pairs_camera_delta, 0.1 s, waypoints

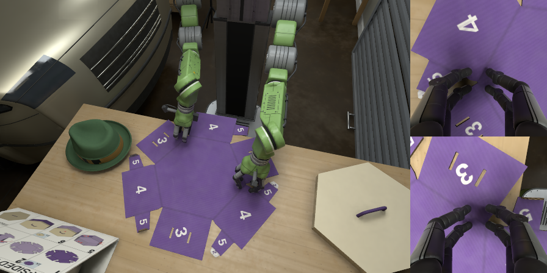R -95 -7 1027, -15 65 75, 20 -72 66, 24, tips 18 -20 147, 18 20 147, -18 20 147, -18 -21 147. L 150 172 890, -15 67 73, -96 -29 7, 24, tips 18 20 146, 18 -20 147, -18 -21 147, -18 20 147. Base. Camera 868, -6 -55 -83

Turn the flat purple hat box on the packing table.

R: position x=-43 y=+20 z=-10 rotation rx=-0.2 ry=+0.0 rz=+0.0 grip=-1 thumb thumb_x=+0 thumb_y=-1 thumb_z=+0 index index_x=+0 index_y=+1 index_z=+0 middle middle_x=+0 middle_y=+0 middle_z=+0 ring ring_x=+0 ring_y=+0 ring_z=+1 | L: position x=+3 y=-42 z=+29 rotation rx=+0.6 ry=+0.4 rz=-0.2 grip=-1 thumb thumb_x=+0 thumb_y=+1 thumb_z=+1 index index_x=+0 index_y=+0 index_z=+0 middle middle_x=+0 middle_y=+1 middle_z=+0 ring ring_x=+0 ring_y=+0 ring_z=+0 | base forward=+0 left=+0 turn_left=+0.0
